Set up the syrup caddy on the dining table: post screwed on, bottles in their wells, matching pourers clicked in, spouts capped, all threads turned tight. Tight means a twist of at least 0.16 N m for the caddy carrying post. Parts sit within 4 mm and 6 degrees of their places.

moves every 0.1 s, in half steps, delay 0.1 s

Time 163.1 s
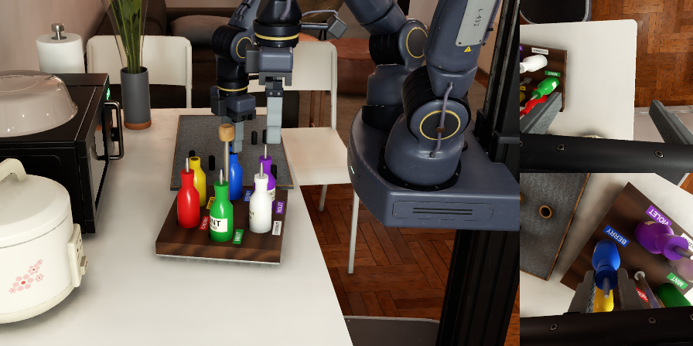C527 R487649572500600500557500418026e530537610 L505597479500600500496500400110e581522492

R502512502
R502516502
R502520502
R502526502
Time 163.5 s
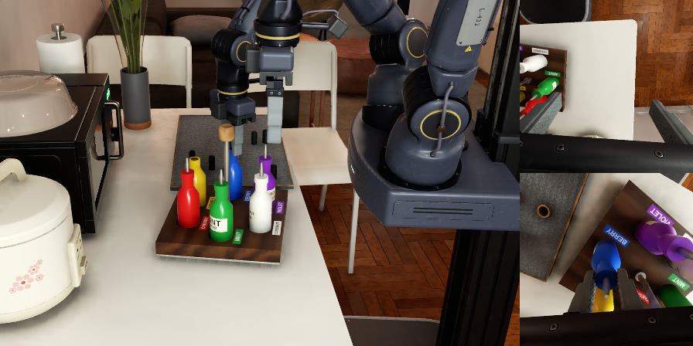C527 R487650572500600500557500418026e529537610 L506597479500600500496500400110e581522492

hold
hold
hold
R504508503
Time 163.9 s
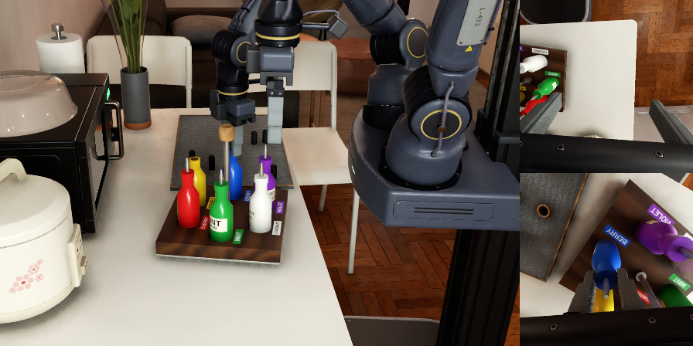C527 R487650572499600500557500418026e529538610 L506597479500600500496500400110e581522492

R504494503
R504490503
hold
hold
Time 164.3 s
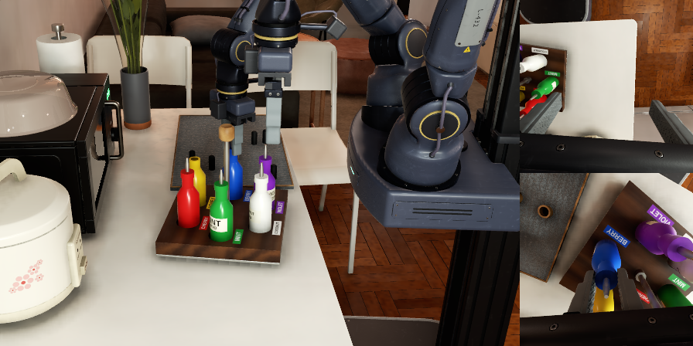C527 R487650572500600500557500418026e530537610 L505597478500600500496500400110e581522492

hold
hold
R500500500
R502504500500500500514
hold
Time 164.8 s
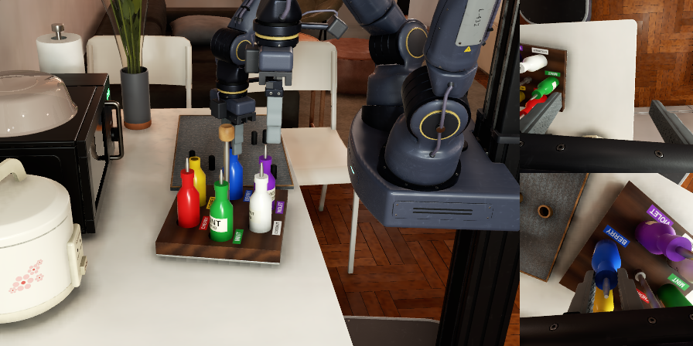C527 R487650572500600500557500418026e530537610 L505597479500600500496500400110e581522492

R502500502
hold
R502498502
hold
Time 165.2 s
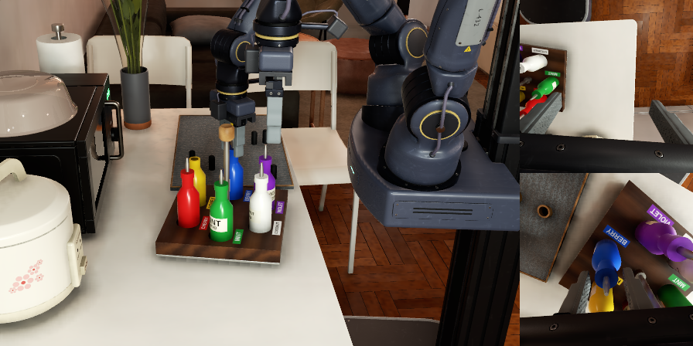C527 R487650572500600500557500418040e530537610 L505597479500600500496500400110e581522492

R502496502
R502478502
R502456502
R503430510500502502500
R502416527500504500506
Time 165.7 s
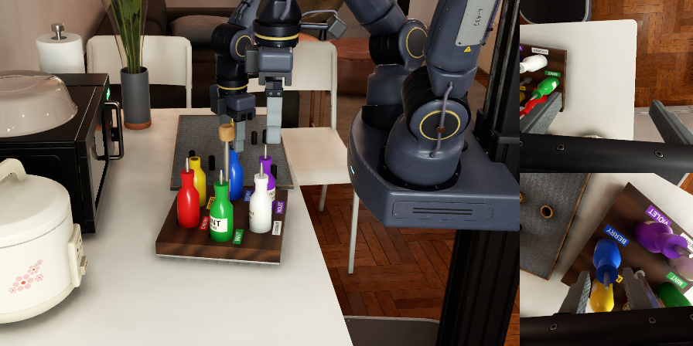C527 R487646572500600500557500418040e532536611 L505597479500600500496500400110e581522492

R500430559500508500500
R497454586500512500500
R496480608500516500500
R497500615500516500500
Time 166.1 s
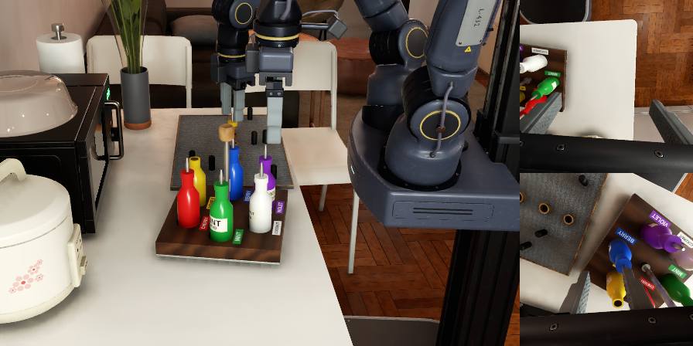C527 R487632583499600500553500415046e540529621 L506597479500600500496500400110e581522492

R497514617500514500500
R497520617500514500500
R497522613500514500500
R497524611500516500500
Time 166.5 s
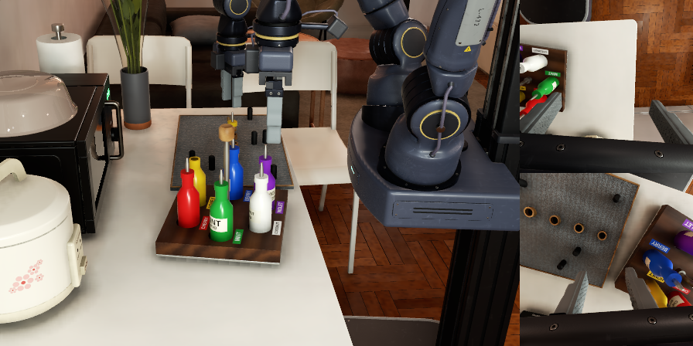C527 R485634607500600500543500410046e543528632 L505597479500600500496500400110e581522492

R497528611500516500500
R497530613500516500500
R499528611502514500500
R501528611502514500500
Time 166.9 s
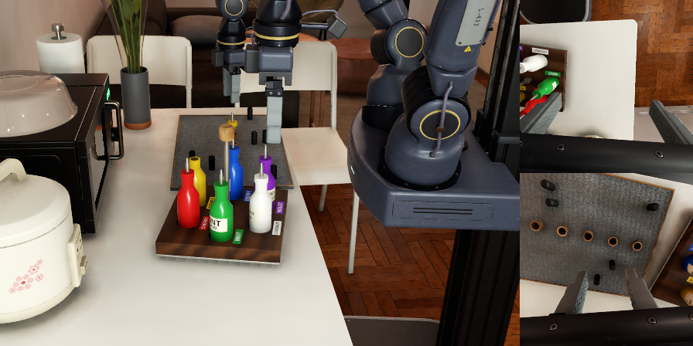C527 R485640630500600499533499405046e543530641 L505597479500600500496500400110e581522492

R502530609500514500500
R500534609500516500500
R500538607500516500500
R498540605500514500500
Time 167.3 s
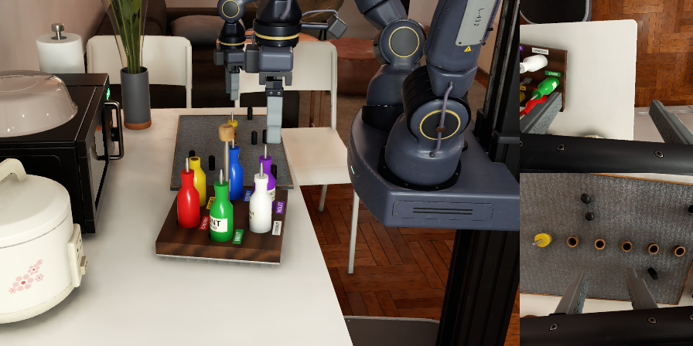C527 R484646654500600499522499402046e541534649 L506597479500600500496500400110e581522492

R498544607502514500500
R499548599502514502500
R500556589502512502500
R498560572
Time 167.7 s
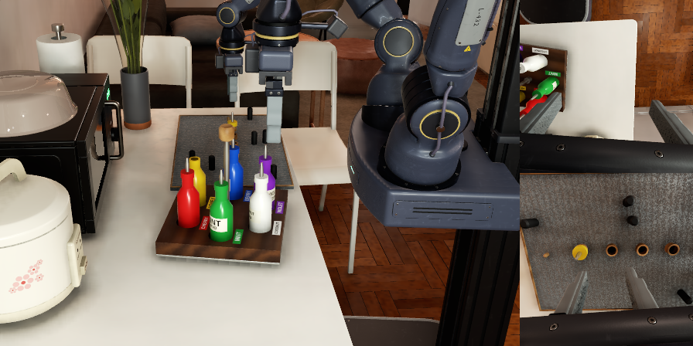C527 R484656675500600500512500401046e536542658 L505597479500600500496500400110e581522492

R498550544500502500500
R501536520
R501518504
R502504500
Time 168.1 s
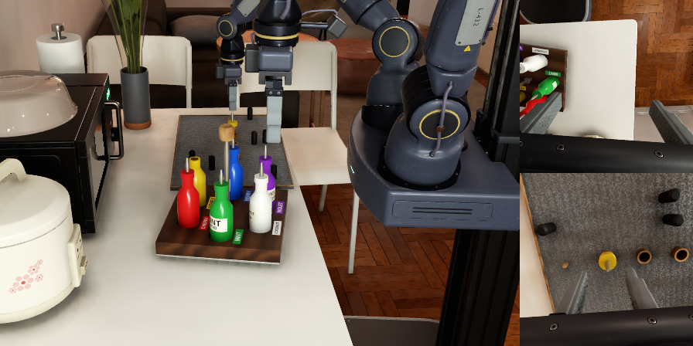C527 R484667686500600499509499400046e532550664 L505597479500600500496500400110e581522492

hold
hold
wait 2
R501498496
hold
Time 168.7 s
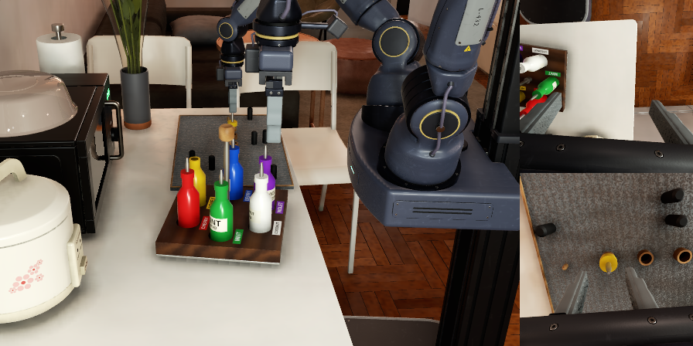C527 R484667686500600500509500400046e531551664 L505597479500600500496500400110e581522492

hold
hold
R502518498
R503538496
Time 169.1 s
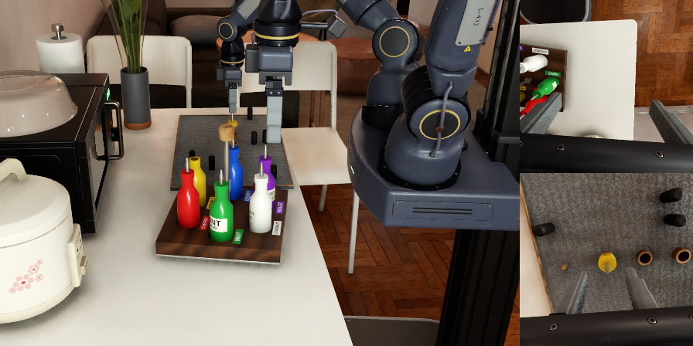C527 R484667686500600500509500400046e531551664 L505597479500600500496500400110e581522492

R503548496
R502544500
R502532500
R502520498500500500460
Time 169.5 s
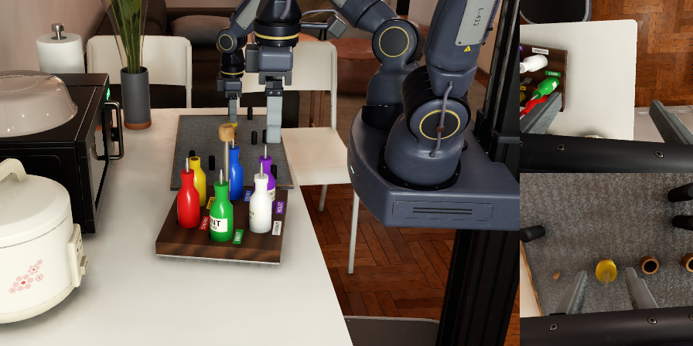C527 R484676685500600500509500400046e528556665 L505597479500600500496500400110e581522492

R502510498500500500460
R502506500500500500460
hold
R502498500500500500460
